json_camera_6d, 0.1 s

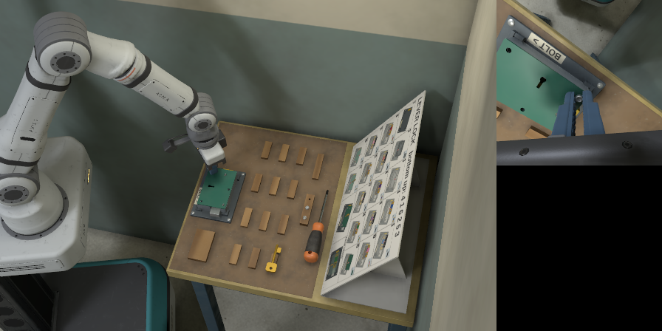R -91 4 1808, 8 55 83, -45 -72 52, 8. Base. Camera 1544, -8 -55 -83
{"arm": {"position": [-0.091, 0.004, 1.808], "rotation": [-0.890, 0.417, -0.186, -0.449, -0.725, 0.523], "gripper": 0.008}, "base": [0.000, 0.000, 0.000]}

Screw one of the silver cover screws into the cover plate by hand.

{"arm": {"position": [-0.093, 0.006, 1.809], "rotation": [-0.890, 0.412, -0.193, -0.449, -0.724, 0.525], "gripper": 0.023}, "base": [0.000, 0.000, 0.000]}
